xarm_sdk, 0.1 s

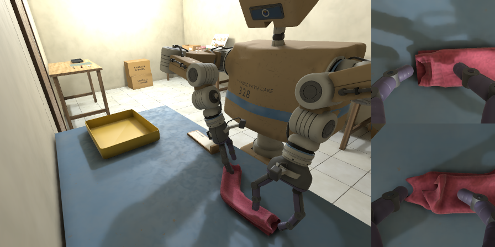R 289 73 33, -21 32 -92, 76 65 5, 63, tips 0 -41 146, 0 39 146. L 362 273 34, 38 -2 -93, 13 -99 8, 51, tips 0 34 146, 0 -33 146. Base. Camera 695 469 450, -46 -78 -43, -85 53 -5
right.set_servo_cartesian([289.5, 73.0, 32.5, 177.0, -22.2, 131.6])
right.set_gripper_position(427)
right.move_thumb(0.0, -40.5, 145.9)
right.move_index(0.0, 39.4, 146.5)
left.set_servo_cartesian([362.2, 272.8, 34.2, 175.2, -21.8, 9.2])
left.set_gripper_position(342)
left.move_thumb(0.0, 34.0, 146.0)
left.move_index(0.0, -33.4, 146.3)
base.move(0.0, 0.0, 0.0)

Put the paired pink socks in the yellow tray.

right.set_servo_cartesian([286.3, 71.1, 35.7, 177.1, -22.2, 131.6])
right.set_gripper_position(431)
right.move_thumb(0.0, -40.4, 146.0)
right.move_index(0.0, 40.4, 146.4)
left.set_servo_cartesian([361.5, 277.1, 36.9, 175.2, -21.8, 9.2])
left.set_gripper_position(343)
left.move_thumb(0.0, 33.7, 146.3)
left.move_index(0.0, -33.6, 146.9)
base.move(0.2, 0.0, 0.0)
